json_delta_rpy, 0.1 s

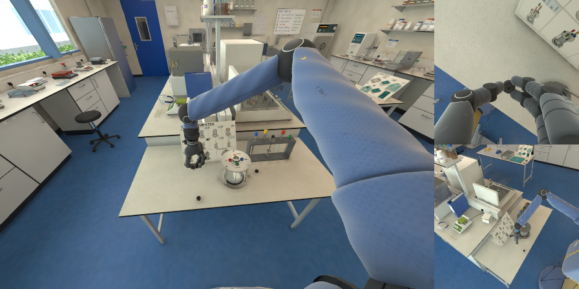R 736 46 977, 0 1 -100, 58 -82 0, 11, tips 0 -16 175, 15 18 177, -15 18 177. Base. Camera 143 -13 1638, 76 -9 -65, -12 -99 0

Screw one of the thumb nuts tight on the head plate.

{"arm": {"position": {"x": 9.3, "y": -24.6, "z": 8.2}, "rotation": {"roll": -0.1, "pitch": 0.2, "yaw": 0.9}, "grip": 0.00, "index": {"index_x": 0.0, "index_y": 1.7, "index_z": 0.8}}}
